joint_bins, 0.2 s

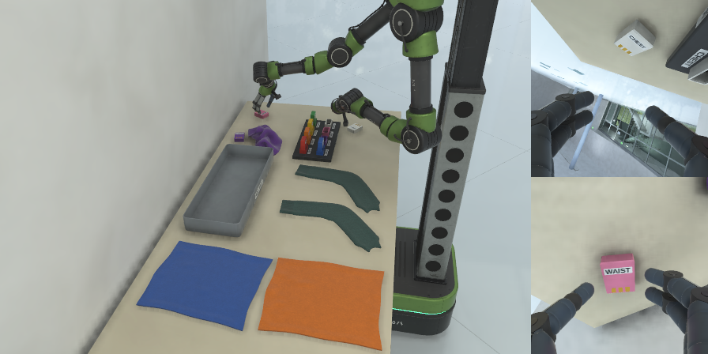R joints -5 40 41 -42 -93 -46, 704 -261 50, 27 -15 -95, 50 87 0, 56, tips 0 -37 146, 12 36 146, -12 36 146. L joints -43 -18 115 19 -42 -119, 291 -154 127, -23 -84 -48, 96 -10 -28, 57, tips 0 38 145, 12 -36 146, -12 -37 146. Torso joints 679. Base. Camera 151 1810 1080, 22 -80 -55, -97 -23 -4

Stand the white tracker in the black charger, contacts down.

128 128 128 128 128 128 112 128 128 128 128 128 128 128 128 128 121 134 129 116 119 113 116 128 128 128 128 128 128 128 128 128 128 128 128 128
